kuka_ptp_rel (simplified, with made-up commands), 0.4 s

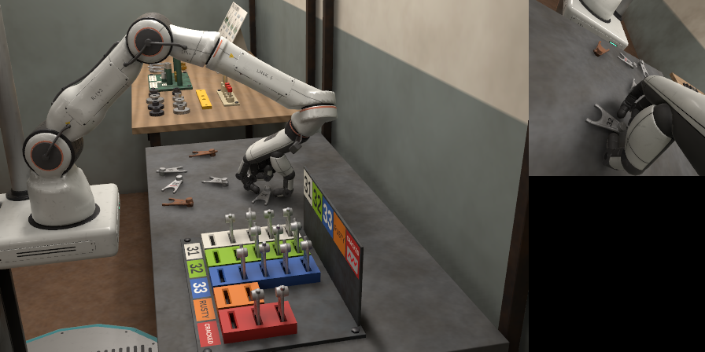R joints 9 39 81 -121 -114 56, 570 -8 -1, 4 12 -99, -82 57 3, 21, tips 24 36 155, 24 95 156, 9 63 94, -14 60 81, -32 58 74. Torso joints 391. Base. Camera 290 -1461 665, 17 91 -38, 98 -20 -2

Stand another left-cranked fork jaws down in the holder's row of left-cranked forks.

PTP_REL {A1 -7.49, A2 8.25, A3 -11.85, A4 -2.78, A5 -15.54, A6 28.29}
GRIP(20.2)
SET_thumb({thumb_x 0.3, thumb_y 4.1, thumb_z -0.2})
SET_index({index_x 0.3, index_y -2.2, index_z 0.1})
SET_middle({middle_x 0.0, middle_y -1.2, middle_z 7.0})
SET_ring({ring_x 0.1, ring_y -0.8, ring_z 4.9})
SET_little({little_x 0.7, little_y -1.6, little_z 6.6})
